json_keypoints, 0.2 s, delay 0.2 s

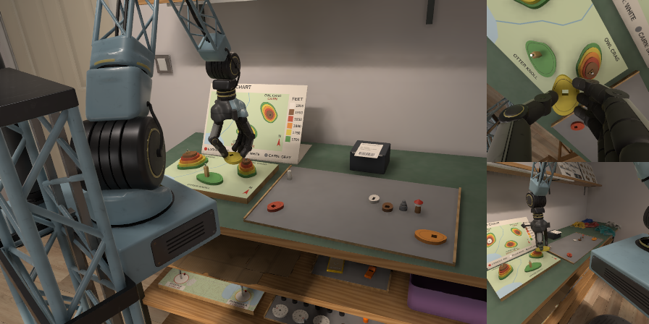R 563 291 144, 1 0 -100, 93 -37 1, 33, tips 0 -30 176, 30 16 178, 0 27 179, -30 24 178. Base. Camera -219 -661 661, 59 69 -42, 73 -68 -9
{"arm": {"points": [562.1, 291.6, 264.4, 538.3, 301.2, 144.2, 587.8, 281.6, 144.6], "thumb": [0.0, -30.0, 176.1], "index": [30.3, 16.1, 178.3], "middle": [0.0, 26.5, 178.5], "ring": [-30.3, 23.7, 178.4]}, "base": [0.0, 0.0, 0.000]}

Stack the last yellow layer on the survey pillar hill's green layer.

{"arm": {"points": [523.9, 376.6, 246.9, 504.4, 374.4, 127.0, 542.8, 378.2, 126.9], "thumb": [0.0, -22.1, 174.1], "index": [30.3, 12.7, 176.9], "middle": [0.0, 21.6, 177.4], "ring": [-30.3, 19.7, 177.4]}, "base": [0.1, 0.0, 0.000]}
